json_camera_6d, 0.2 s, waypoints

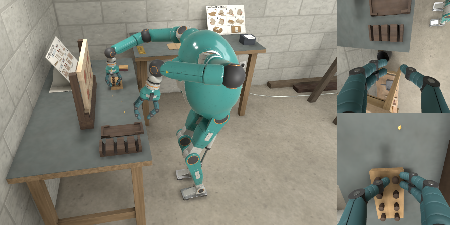R -391 -205 1874, 0 82 57, -98 11 -16, 20, tips 0 -17 143, 12 21 146, -12 20 146. L -112 13 1177, -28 82 50, 94 15 29, 27, tips 0 23 146, 12 -22 147, -12 -22 147. Base. Camera 1703, 1 -82 -57
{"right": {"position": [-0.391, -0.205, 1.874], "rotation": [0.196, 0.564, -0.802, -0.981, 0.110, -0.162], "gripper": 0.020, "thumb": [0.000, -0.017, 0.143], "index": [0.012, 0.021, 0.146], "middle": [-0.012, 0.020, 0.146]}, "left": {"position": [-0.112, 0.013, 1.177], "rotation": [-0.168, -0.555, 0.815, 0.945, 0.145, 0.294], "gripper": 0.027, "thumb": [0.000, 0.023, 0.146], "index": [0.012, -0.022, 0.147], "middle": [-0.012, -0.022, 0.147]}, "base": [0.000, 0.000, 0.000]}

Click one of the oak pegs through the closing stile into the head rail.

{"right": {"position": [-0.391, -0.205, 1.874], "rotation": [0.196, 0.563, -0.803, -0.981, 0.108, -0.164], "gripper": 0.000, "thumb": [0.000, 0.005, 0.133], "index": [0.012, 0.001, 0.139], "middle": [-0.012, 0.000, 0.139]}, "left": {"position": [-0.111, 0.013, 1.177], "rotation": [-0.168, -0.555, 0.815, 0.945, 0.145, 0.294], "gripper": 0.028, "thumb": [0.000, 0.023, 0.146], "index": [0.012, -0.022, 0.147], "middle": [-0.012, -0.022, 0.147]}, "base": [0.000, 0.000, 0.000]}
